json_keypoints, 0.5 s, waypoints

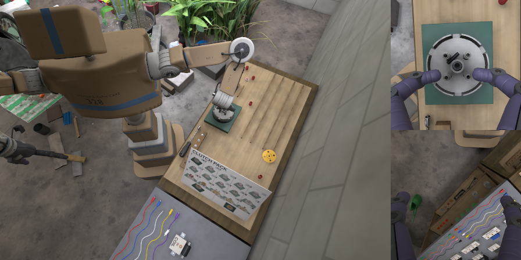R 340 -227 1274, 0 0 -100, 0 100 0, 126, tips 0 -74 146, 0 74 147. L 56 547 976, -33 24 -91, 62 79 -2, 40, tips 0 29 130, 0 -27 130. Base. Camera 594 341 1961, -39 2 -92, 13 99 -4
{"right": {"points": [340.0, -227.3, 1394.1, 339.9, -300.4, 1274.2, 339.9, -154.3, 1274.0], "thumb": [0.0, -74.4, 146.1], "index": [0.0, 73.6, 146.7]}, "left": {"points": [95.3, 518.3, 1085.6, 74.0, 570.1, 975.4, 37.3, 523.1, 976.5], "thumb": [0.0, 29.5, 129.7], "index": [0.0, -26.8, 130.4]}, "base": [0.0, 0.0, 0.000]}

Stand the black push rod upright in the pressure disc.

{"right": {"points": [340.0, -227.3, 1393.8, 340.0, -300.5, 1273.9, 340.1, -154.4, 1273.8]}, "left": {"points": [130.6, 561.8, 1134.8, 148.8, 584.6, 1014.8, 113.0, 538.6, 1014.7], "thumb": [0.0, 28.0, 129.4], "index": [0.0, -26.7, 130.3]}, "base": [0.1, -0.1, 0.000]}
